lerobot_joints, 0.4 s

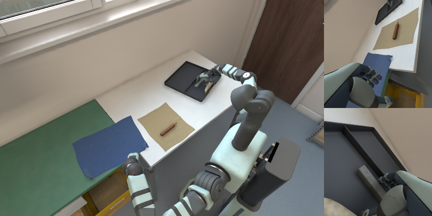R joints 120 67 30 60 25 -25 -81, 533 -583 799, 1 0 -100, 100 4 1, 66, tips 13 0 104, 18 79 105, 3 79 105, -10 79 102. L joints 150 77 44 120 58 -17 -86, 428 291 910, 0 1 -100, -71 70 0, 40, tips 13 -13 105, 17 -66 105, 3 -66 106, -11 -66 102. Torso joints 614. Base. Camera 44 553 1875, 41 -51 -76, -79 -62 -1
{"right_j1.pos": 120.0, "right_j2.pos": 67.1, "right_j3.pos": 30.3, "right_j4.pos": 60.0, "right_j5.pos": 25.4, "right_j6.pos": -25.5, "right_j7.pos": -81.5, "right_grip.pos": 81, "right_thumb_x.pos": 12.7, "right_thumb_y.pos": 0.5, "right_thumb_z.pos": 104.4, "right_index_x.pos": 17.6, "right_index_y.pos": 78.9, "right_index_z.pos": 105.3, "right_middle_x.pos": 3.5, "right_middle_y.pos": 78.6, "right_middle_z.pos": 105.2, "right_ring_x.pos": -10.3, "right_ring_y.pos": 79.3, "right_ring_z.pos": 102.4, "left_j1.pos": 150.4, "left_j2.pos": 77.4, "left_j3.pos": 44.1, "left_j4.pos": 120.0, "left_j5.pos": 57.7, "left_j6.pos": -17.3, "left_j7.pos": -86.3, "left_grip.pos": 50, "left_thumb_x.pos": 12.6, "left_thumb_y.pos": -13.1, "left_thumb_z.pos": 104.6, "left_index_x.pos": 17.3, "left_index_y.pos": -65.8, "left_index_z.pos": 105.2, "left_middle_x.pos": 3.2, "left_middle_y.pos": -65.6, "left_middle_z.pos": 105.6, "left_ring_x.pos": -10.7, "left_ring_y.pos": -66.0, "left_ring_z.pos": 102.4, "t1.pos": 613.9, "forward.pos": 0.0, "left.pos": 0.0, "turn_left.pos": 0.0}

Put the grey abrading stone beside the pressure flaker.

{"right_j1.pos": 119.2, "right_j2.pos": 66.4, "right_j3.pos": 30.6, "right_j4.pos": 59.3, "right_j5.pos": 25.0, "right_j6.pos": -25.8, "right_j7.pos": -80.9, "right_grip.pos": 68, "right_thumb_x.pos": 12.7, "right_thumb_y.pos": 5.5, "right_thumb_z.pos": 104.4, "right_index_x.pos": 17.6, "right_index_y.pos": 73.7, "right_index_z.pos": 105.3, "right_middle_x.pos": 3.5, "right_middle_y.pos": 73.5, "right_middle_z.pos": 105.2, "right_ring_x.pos": -10.4, "right_ring_y.pos": 75.3, "right_ring_z.pos": 102.4, "left_j1.pos": 150.5, "left_j2.pos": 77.4, "left_j3.pos": 44.1, "left_j4.pos": 120.0, "left_j5.pos": 57.8, "left_j6.pos": -17.3, "left_j7.pos": -86.3, "left_grip.pos": 50, "left_thumb_x.pos": 12.4, "left_thumb_y.pos": -13.2, "left_thumb_z.pos": 104.9, "left_index_x.pos": 17.3, "left_index_y.pos": -65.9, "left_index_z.pos": 105.8, "left_middle_x.pos": 3.1, "left_middle_y.pos": -65.8, "left_middle_z.pos": 105.6, "left_ring_x.pos": -11.0, "left_ring_y.pos": -65.8, "left_ring_z.pos": 101.9, "t1.pos": 613.9, "forward.pos": 0.0, "left.pos": 0.0, "turn_left.pos": 0.0}
